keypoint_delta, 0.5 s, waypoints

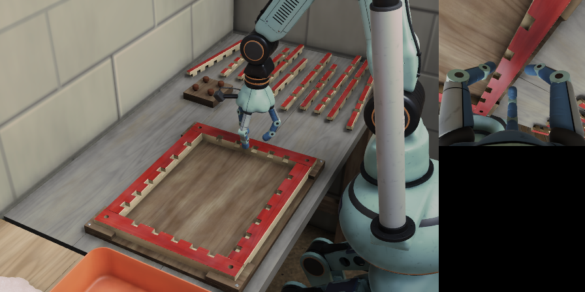R 84 840 1232, -3 100 -3, 48 4 88, 54, tips 0 -40 147, 27 18 145, -28 18 145. Base. Camera 889, 0 58 82, 100 0 0

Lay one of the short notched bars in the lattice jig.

R500466596493501526507499481t500510500i496495500m506495500 B499500500
